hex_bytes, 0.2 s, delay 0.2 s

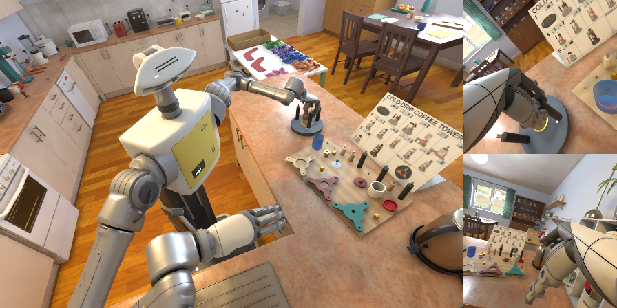R -1 511 259, 44 77 46, 85 -52 5, 104, tips 9 -10 133, 25 112 135, 7 113 135, -11 113 131. L 357 774 1022, 1 100 -1, -96 1 -28, 12, tips 16 -37 133, 27 -66 135, 7 -64 135, -11 -47 60. Base. Camera 927, -9 71 70, 99 13 0

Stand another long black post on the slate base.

7FE8048038008008000008008008008008008008008008008008008007FC80280E800800800FFF7F388183480E7C28187F97BB81E800800800800800800
